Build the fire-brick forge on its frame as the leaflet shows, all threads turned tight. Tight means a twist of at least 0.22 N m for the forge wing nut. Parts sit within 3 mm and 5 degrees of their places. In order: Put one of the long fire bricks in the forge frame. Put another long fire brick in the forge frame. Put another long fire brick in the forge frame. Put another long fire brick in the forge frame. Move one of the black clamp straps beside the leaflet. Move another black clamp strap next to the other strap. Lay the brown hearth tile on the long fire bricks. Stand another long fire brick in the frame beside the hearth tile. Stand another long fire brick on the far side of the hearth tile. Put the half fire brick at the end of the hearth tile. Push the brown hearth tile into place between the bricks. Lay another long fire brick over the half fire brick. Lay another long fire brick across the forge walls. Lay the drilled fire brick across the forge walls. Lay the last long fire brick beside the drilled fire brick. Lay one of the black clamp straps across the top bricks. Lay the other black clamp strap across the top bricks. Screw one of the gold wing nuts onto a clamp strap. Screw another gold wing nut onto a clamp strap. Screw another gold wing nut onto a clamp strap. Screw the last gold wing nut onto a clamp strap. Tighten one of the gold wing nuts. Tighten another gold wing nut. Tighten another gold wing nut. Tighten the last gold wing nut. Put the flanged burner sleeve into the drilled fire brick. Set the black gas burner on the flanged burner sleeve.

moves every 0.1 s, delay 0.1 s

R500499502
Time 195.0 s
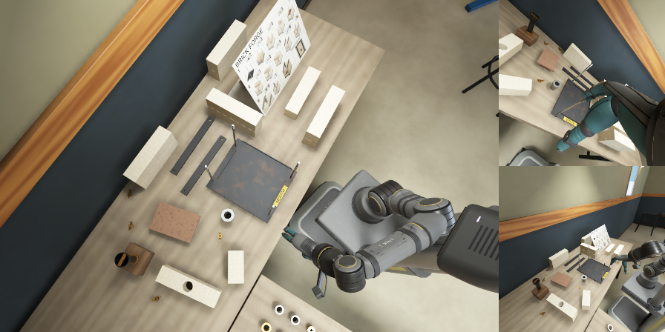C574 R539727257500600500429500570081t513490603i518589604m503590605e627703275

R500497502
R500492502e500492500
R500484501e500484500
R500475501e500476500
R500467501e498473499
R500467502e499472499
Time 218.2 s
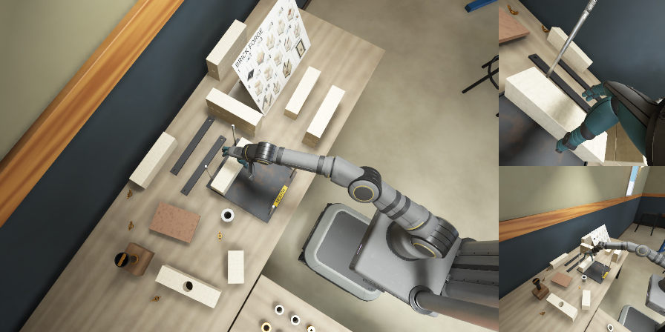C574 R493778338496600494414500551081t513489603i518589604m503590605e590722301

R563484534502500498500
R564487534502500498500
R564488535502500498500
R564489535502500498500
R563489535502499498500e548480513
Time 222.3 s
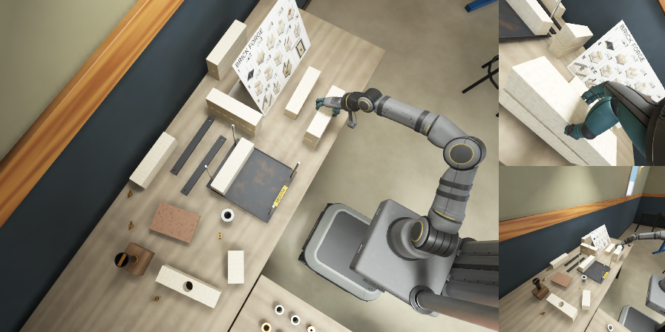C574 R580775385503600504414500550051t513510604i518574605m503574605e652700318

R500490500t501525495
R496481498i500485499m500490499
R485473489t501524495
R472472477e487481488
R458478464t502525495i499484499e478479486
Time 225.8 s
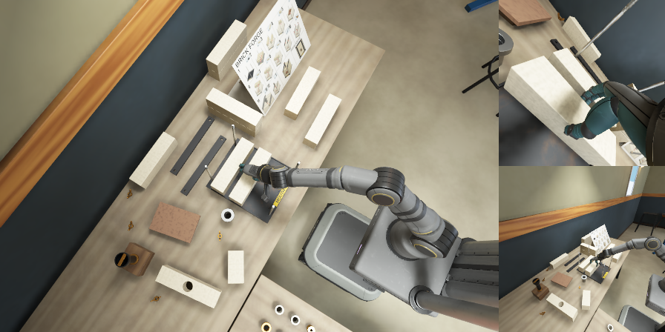C574 R506787324503600505414500552051t513510605i518574606m504574605e596702295

R501498500
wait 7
R501499500t501519497i499488499m500493499
Rt500506500i500497500m500498500
Rt500499500i500501500m500501500
Rt500499500i500501500m500501500
Rt500498500i500502500m500502500
Rt500498500i500502500m500502500
Rt500494500i500505500m500505500
Rt500493500m500504500
R500500501t500495500i500502500m500501500
Rt500498500i500498500m500498500
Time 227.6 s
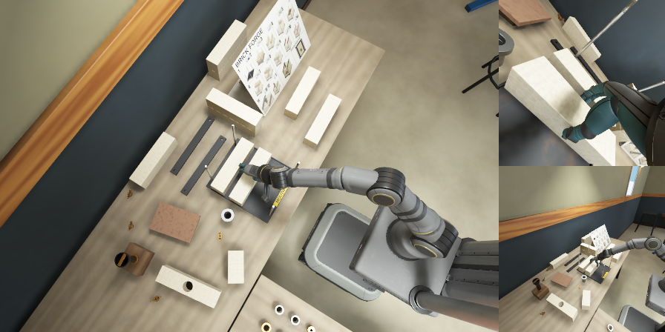C574 R507787324503600505414500552065t513503605i518581605m504581605e596702295

R500500501501500501500i500497500m500496500
R501501500503500505500i500496500
R503501499505500508500
R503501499506500510500
R504502499505500509500
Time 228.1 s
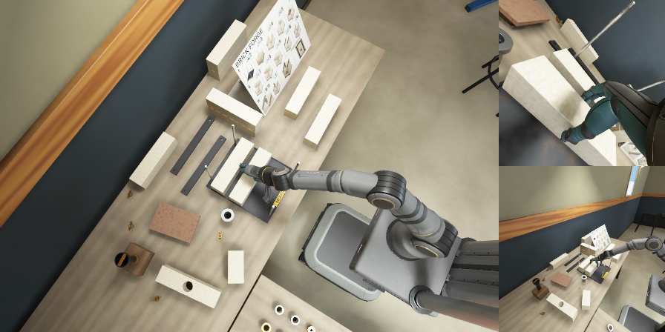C574 R507787324498600509415493552063t513501605i518577605m504577605e596700292

R504504500504500508500
R506506500503501506500i499499500m499499500e475509429
R507504501503501506500e471525411
R502493499505500508500e475535411
R498485499506500510500m500498500e485534428
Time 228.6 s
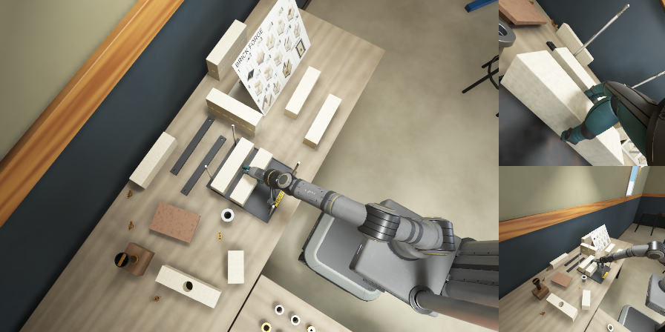C574 R508790324489599513416484552064t513501605i518578605m503578605e588701271

R497485498508499512500
R499490500508500513500
R497495503507500511500
R492496506
R488498509
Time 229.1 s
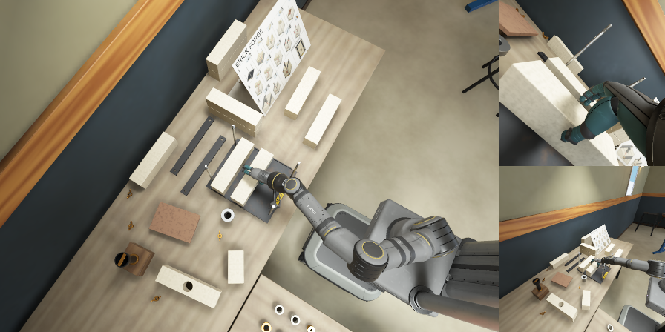C574 R508787323475595521419468549062t513501605i517576605m503576605e583714248

R486500510t500502500
R486500509t500504500
R488500508t500506500
R492500506
Rt500506501
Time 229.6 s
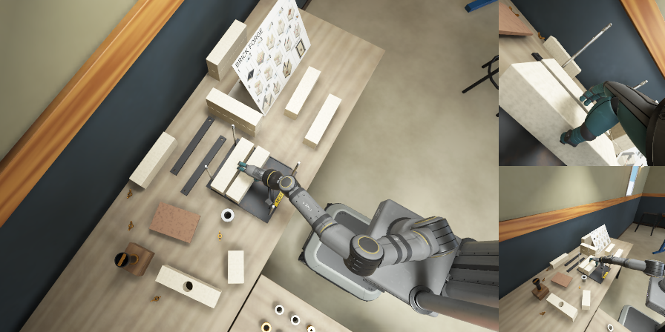C574 R502786327473593523420465549064t513499604i517576605m503576605e582716251

R498499503t500506501
hold
hold
hold
Rt499503500
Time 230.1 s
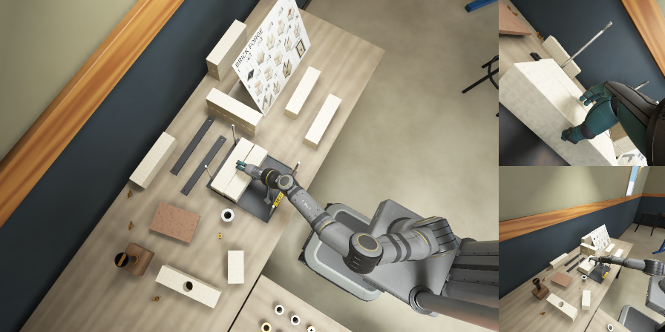C574 R501786327473593523420465549060t513503605i517576605m503576605e581717252

hold
hold
Rt500502500
hold
hold
Rt500501500
hold
R500500501
hold
Rt500501500
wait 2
R500484501t500497500i500504500m500504500
R501468501t500491500i500510500m500510500e509474503
R502449500t500486498i500510499m500513500
R506440502i500507499
R517442510499500499500t500495499i500503499
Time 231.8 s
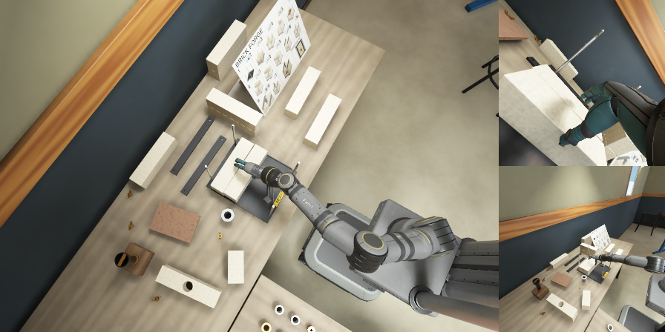C574 R501779327473593523420465549079t512494604i517586605m503585606e583710253

R531452521497499497500e531450525
R544469532496499496500
R552484539494499495500
R556497542494499495500
R557504543493499495500
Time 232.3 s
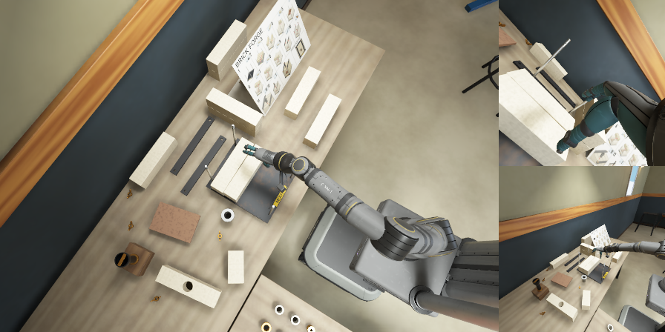C574 R513761335475595520419469549081t512489603i517589604m503590605e594692262

R557509544494499494500e506495525
R557511544494499494500e502500526
R556513544494499494500e500504527
R556515543494499495500e499507530
R556516543494499495500
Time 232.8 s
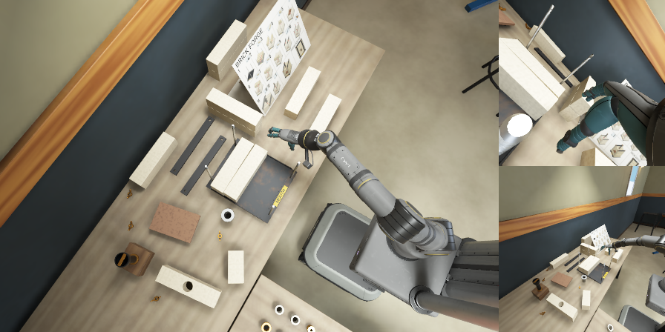C574 R536764352482598511416479550081t512489603i517589604m503590605e597690272

R556516543494499495500
R555517543494499495500
R555517543494499495500
R555518543494500494500
R555519542494500494500
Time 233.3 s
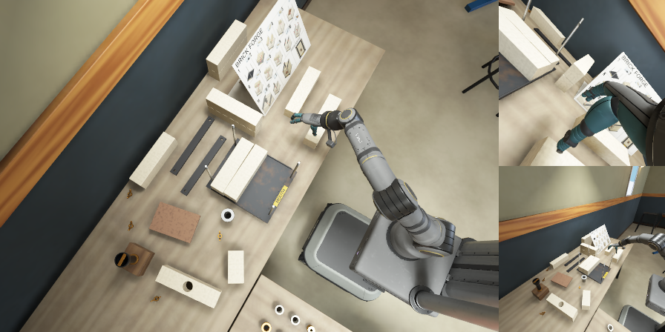C574 R558771368489599503414489550081t512489603i517589604m503590605e597694286

R553521541494500495500
R549523538494500495500
R536527528
R521529516
R509523507
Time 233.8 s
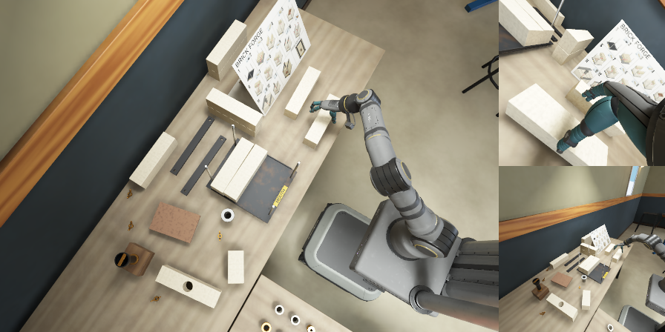C574 R579780383496600495414499550081t512489603i517589604m503590605e601704303

hold
hold
R500501500
hold
hold
hold
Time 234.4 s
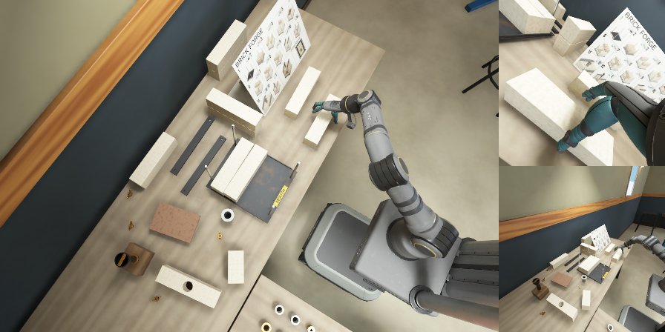C574 R581786385496600494414500550081t512489603i517589604m503590605e601707306

hold
hold
R500499499
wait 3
R500506500t500504501i500497501m500497500
R500512500t500510501i500492501m500491500
R500516500t500513501i500489501m500488500
